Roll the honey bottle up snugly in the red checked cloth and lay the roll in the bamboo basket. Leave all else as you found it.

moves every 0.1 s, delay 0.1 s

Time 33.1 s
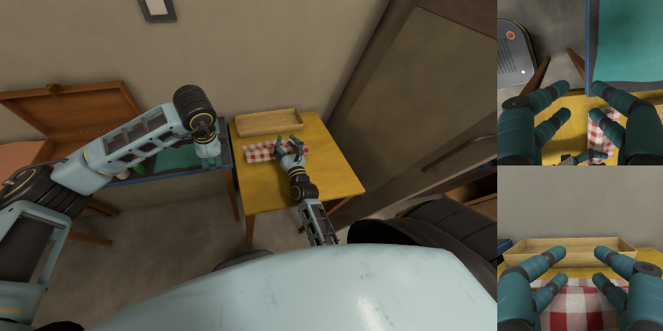C557 R535624360485500599599500515030t519477631i519523631m481523631r481477631e557614229 L471607326497598517485482597023t518519631i519481631m481481631r481519631e409570279

R493501542
R493500542r500500499
R493501542
R493501543m500500499
R493501543
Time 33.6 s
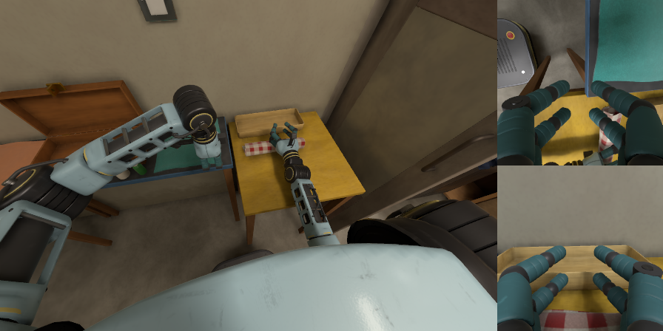C557 R532624378485500599599500515030t519477631i519523631m481523631r481477631e553618246 L471607326497598517485482597023t518519631i519481631m481481631r481519631e409570279

R493502542
R494502537
R496500530500500500500
R497495518500499498500r500499501
R499489508499497496500
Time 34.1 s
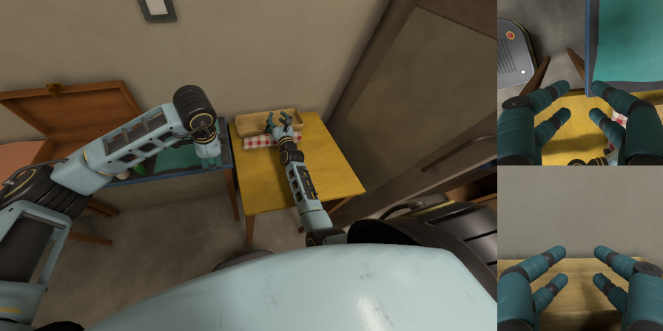C557 R530624394484501599599500516030t519477631i519523631m481523630r481477631e550618263 L471607326497598517485482597023t518519631i519481631m481481631r481519631e409570278

R501484498496493489500m500500501
R502481490492489482500e532500500
R503483483489485475500r500501500e546498501
R503486479487483472500e557493505
R504490477486481470500e560488510
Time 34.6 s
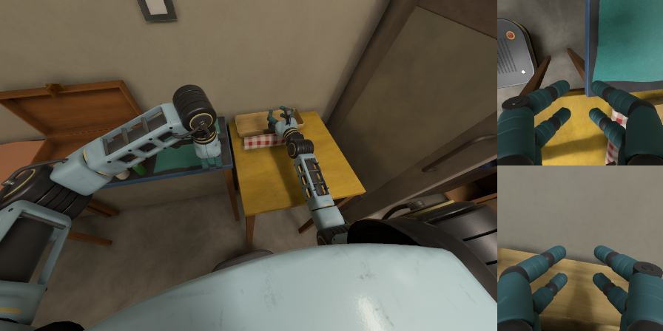C557 R530618392474515595594481529030t519477631i519523631m481523631r481476631e558618264 L471607326497598517485482597023t518519631i519481631m481481631r481519631e409570278

R503493476486481469500e559482516
R502495476486480469500e555478520
R502496476485480469500
R502496476485480469500
R502497476485480469500
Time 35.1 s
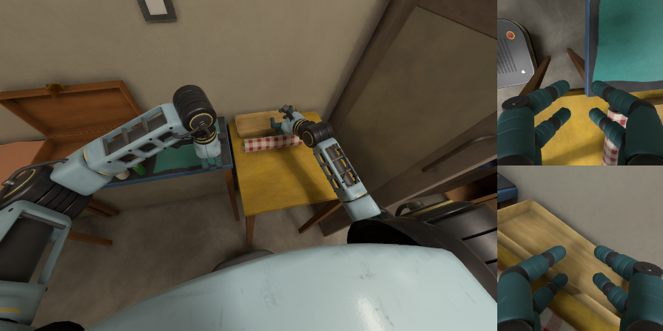C557 R531617382463547580568454558030t519477631i519523631m481523631r481477631e580611269 L471607326497598517485482597023t518519631i519481631m481481631r481519631e409570278

R502499476485480469500
R502501476485481469500
R501503477485481469500
R501505478485481469500
R500508481485481470500
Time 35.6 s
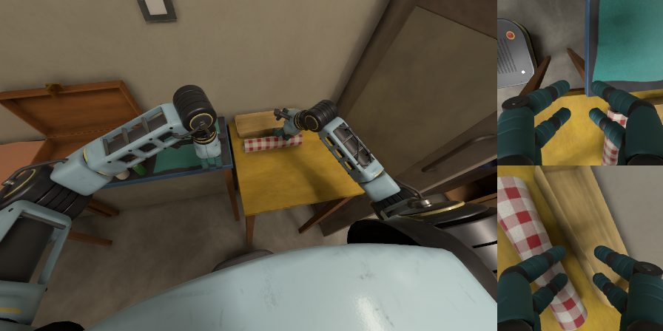C557 R532618371474579556522448583030t519477631i519523631m481523631r481477631e591599283 L471607326497598517485482597023t518519631i519481631m481481631r481519631e409570278

R500511484485481470500
R499512490487484475500
R499510494490488480500
R499506497494493488500
hold
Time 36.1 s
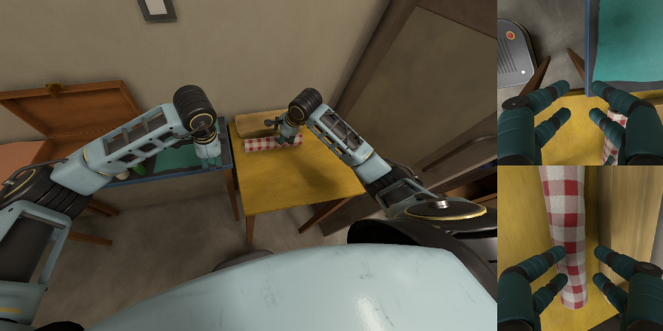C557 R532623367492592539489460591030t519477631i519523631m481523631r481477631e588594292 L471607326497598517485482597023t518519631i519481631m481481631r481519631e409570278

hold
hold
R499500499t500495500i500504500m500505500r500495500
R499502498t500487500i500513500m500513500r500486500
R499503497
R500504496
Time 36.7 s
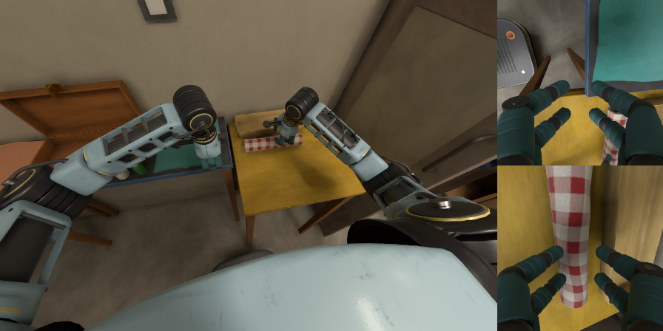C557 R532624367494593537486462592040t519472631i519527631m481528632r481472632e587594294 L471607326497598517485482597023t518519631i519481631m481481631r481519631e409570278

R500505496
R500506496
R500507497499500500500
R500508498
R499512501
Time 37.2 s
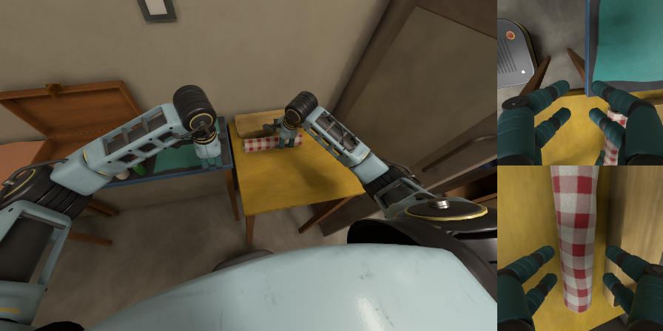C557 R532626366494593537486462592056t519464631i519536631m481536631r481463631e587595293 L471607326497598517485482597023t518519631i519481631m481481631r481519631e409570278

R499516503
R498519505
R498519505
R499515505
R500510503
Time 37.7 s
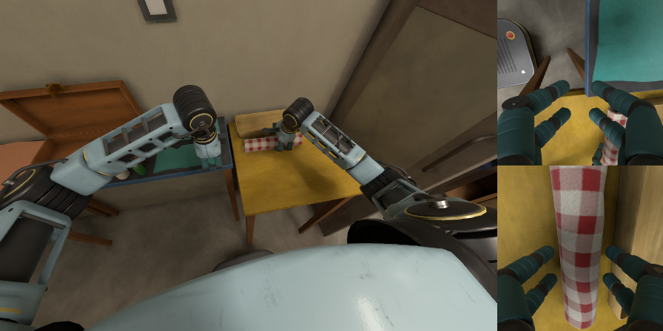C557 R532633367494593536486463592056t519464631i519536631m481536631r481463631e586596292 L471607326497598517485482597023t518519631i519481631m481481631r481519631e409570278

hold
hold
R499500499
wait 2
Rt500505500i500495500m500495500r500505500
hold
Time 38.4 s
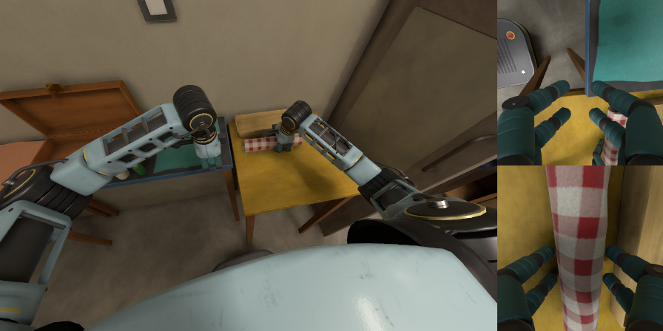C557 R532636369494593536486463592056t519464631i519536631m481536631r481464631e585597292 L471607326497598517485482597023t518519631i519481631m481481631r481519631e409570278

Rt500505500i500495500m500495500r500505500
Rt500505500i500495500m500495500r500505500
Rt500505500i500495500m500494500r500505500
Rt500505500i500495500m500494500r500505500
Rt500505500i500495500m500494500r500506500
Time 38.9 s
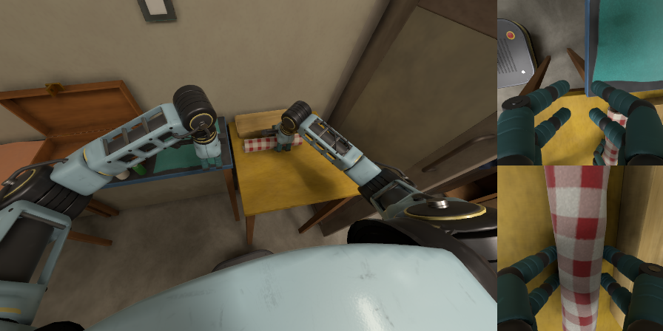C557 R532636369494593536486463592044t519471631i519530631m481530632r481470631e585597292 L471607326497598517485482597023t518519631i519481631m481481631r481519631e409570278

Rt500501500
Ri500494499m500496499r500506499
Rm500497499r500503499
Rr500502499
Rm500498499r500502499
Rr500501499
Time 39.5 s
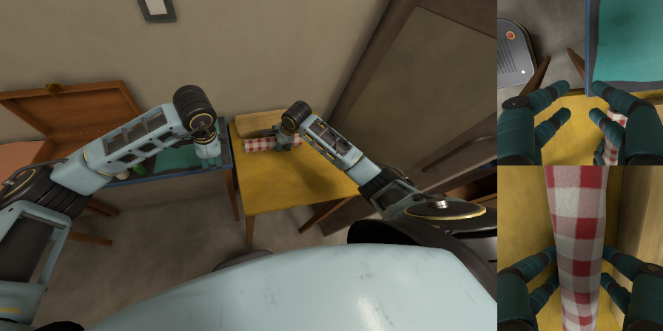C557 R532636369494593536486463592043t519470632i519530631m481530632r481470631e585597292 L471607326497598517485482597023t518519631i519481631m481481631r481519631e409570278

Rt500506498i500492498m500492498r500508498
Rt500514496i500480494m500479494r500521494
Rt500522493i500468488m500468488r500532488
Rt500523492i500466486m500465486r500534486
R500497499r500534487
R500495499
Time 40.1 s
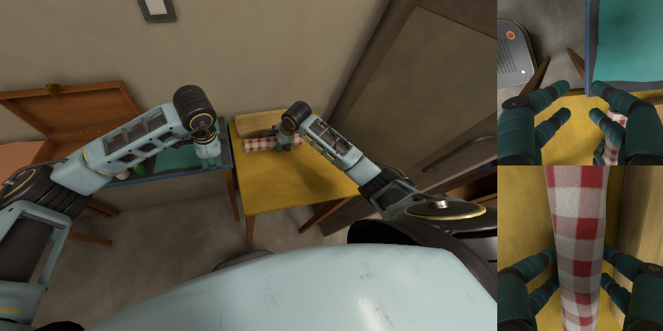C557 R532636368494593536486463592042t519472631i519529631m481529631r481471631e585597292 L471607326497598517485483597023t518519631i519481631m481481631r481519631e409570278

R500487499
R499479499500498500500
R498469499499491499500
R497461500497481499500
R496459501494468498500
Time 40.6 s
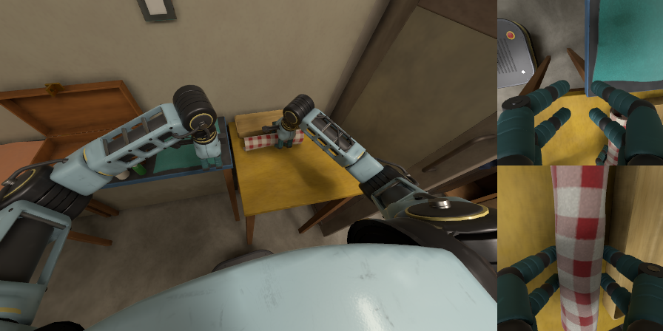C557 R531629368493593535481464591042t519472631i519529631m481529631r481471631e586595293 L471607326497598517485483597023t518519631i519481631m481481631r481519631e409570278

R495462502492457496500
R494470503491448494500
R493477503491443492500
R492484503492439491500
R491490503494438490500
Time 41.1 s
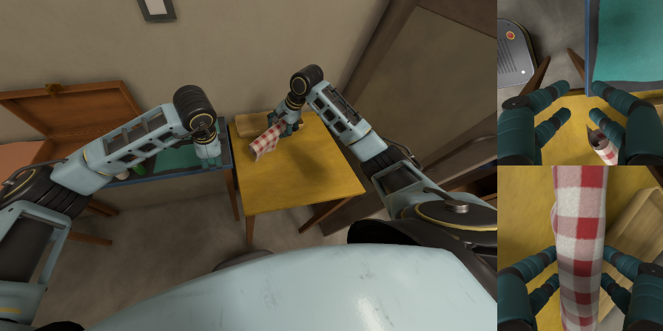C557 R529617370483597515426477563042t519472630i519529631m481529631r481471631e584587302 L471607326497598517485482597023t518519631i519481631m481481631r481519631e409570278

R491493503496437489500
R491495502498437488500
R490497501501437487500
R490498501503437487500
R491499501506437488500
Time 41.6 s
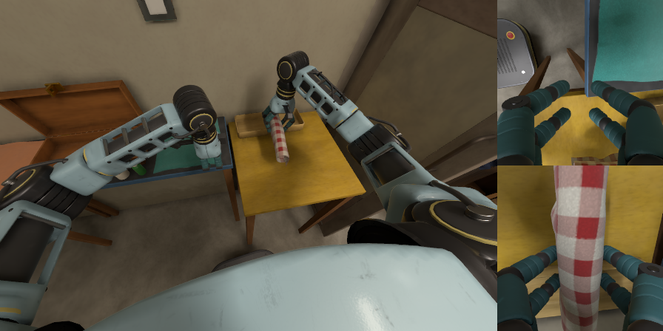C557 R526615371495600499402494479041t519472630i519529631m481529631r481472631e575578311 L471607326497598517485482597023t518519631i519481631m481481631r481519631e409570278

R491500501507437489500
R491501500509438491500t499522493
R492503500510440492500
R493504500510444494500
R494505499510449496500
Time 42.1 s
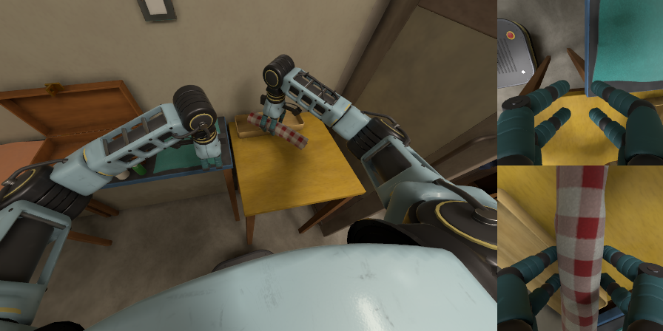C557 R522617372505599512455513412042t519472630i519529631m481529631r481472631e574575313 L471607326497598517485483597023t518519631i519481631m481481631r481519631e409570278

R495505499509456498500
R496504499508462499500
R496503499506471500500
R497502499504480500500
R498500499502488500500
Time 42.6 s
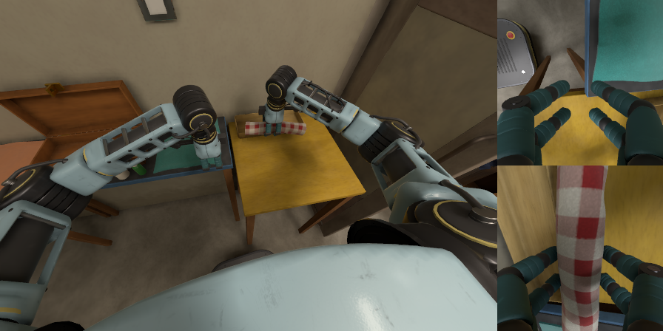C557 R520619373497597524510524404042t518472630i519530631m481529631r481472631e580575311 L471607326497598517485483597023t518519631i519481631m481481631r481519631e409570278

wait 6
R499498498
hold
hold
hold
hold
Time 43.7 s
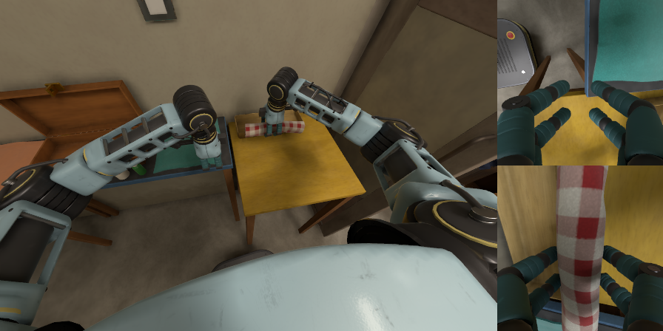C557 R520619373495597525517525405042t518472630i519530631m481529631r481472631e581575310 L471607326497598517485483597023t518519631i519481631m481481631r481519631e409570278

R500497498
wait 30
R498501504
R497504511501500500500
R495508523
R494511531
R493511536
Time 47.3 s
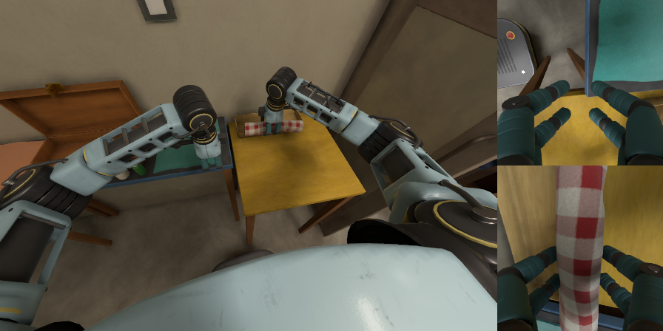C557 R519621376495597525517525405042t518472630i519530631m481529631r481472631e579575311 L471607326497598517485482597023t518519631i519481631m481481631r481519631e409570278

R493509536
R493508534
R494509529
R495510524
R496512519
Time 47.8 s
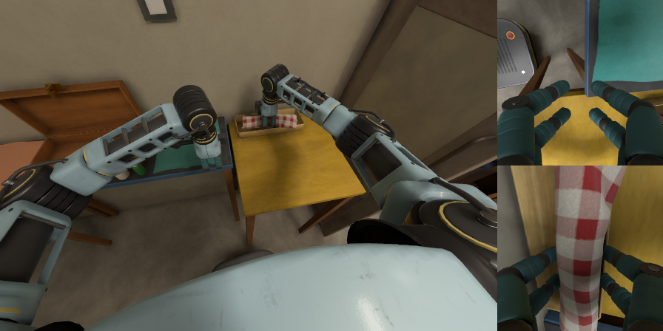C557 R517626391495597524517525405042t518472630i519530631m481529631r481472631e566574316 L471607326497598517485482597023t518519631i519481631m481481631r481519631e409570278

R497512515
R497512512
R497510510
R498510508
R499508506
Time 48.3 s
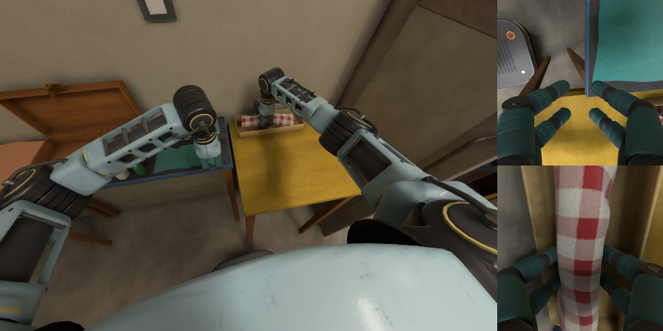C557 R516632398495597525517525405042t518472630i519530631m481529631r481472631e556573317 L471607326497598517485482597023t518519631i519481631m481481631r481519631e409570278

R499505503
R499501501
hold
R500500499501500500500
hold
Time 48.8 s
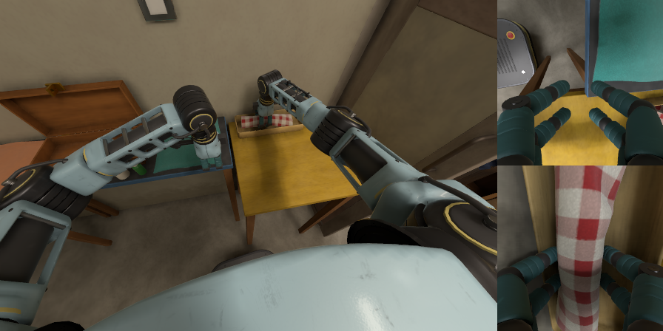C557 R515634401496597525517526405042t518472630i519530631m481529631r481472631e551572318 L471607326497598517485482597023t518519631i519481631m481481631r481519631e409570278

hold
R500499498
R500500498t500521494i500467488m500467488r500531489
Rt500512497i500479494m500479494r500520495
Rt501500500i500496499m500497499r500503499
Rt500494501i500505500m500505500r500494500
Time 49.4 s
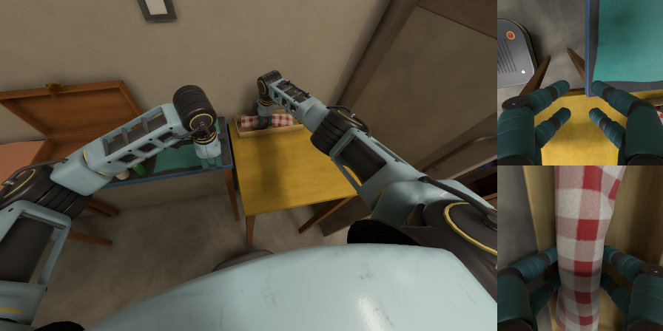C557 R515635401496596526517526405042t518472630i519530631m481529631r481471631e551572318 L471607326497598517485482597023t518519631i519481631m481481631r481519631e409570278

Rt500494501i500505500m500506500r500494500
Rt500494500i500506500m500506500r500494500
Rt500498500i500503500m500503500r500497500
Rt500498500i500501500
hold
